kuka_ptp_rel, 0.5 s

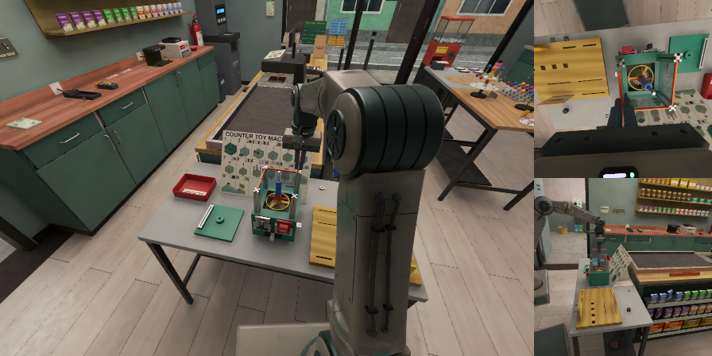R joints -7 20 -5 92 2 69 16, 562 28 297, 0 0 -100, 25 97 0, 3. Torso joints 518. Base. Head -1 41. Camera 7 148 734, 75 -2 -66, -3 -100 0

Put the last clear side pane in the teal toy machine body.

PTP_REL {A1 0.15, A2 3.12, A3 0.21, A4 5.80, A5 0.33, A6 -8.92, A7 -0.24}
GRIP(0.4)
